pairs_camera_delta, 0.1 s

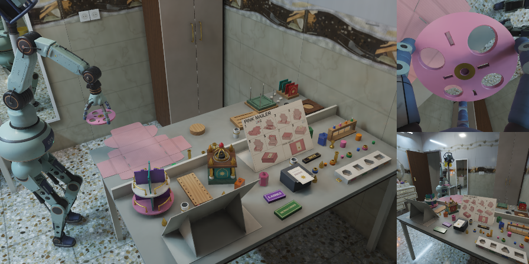R -539 -87 1946, 3 83 56, -66 -41 63, 142, tips 0 -82 146, 75 44 143, -75 43 143. Base. Camera 1271, -4 -83 -56

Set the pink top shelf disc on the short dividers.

position x=+0 y=-1 z=+0 grip=-3 thumb thumb_x=+2 thumb_y=+16 thumb_z=+4 index index_x=-20 index_y=-12 index_z=+7 middle middle_x=+16 middle_y=-10 middle_z=+6 | base forward=-1 left=-33 turn_left=-3.9
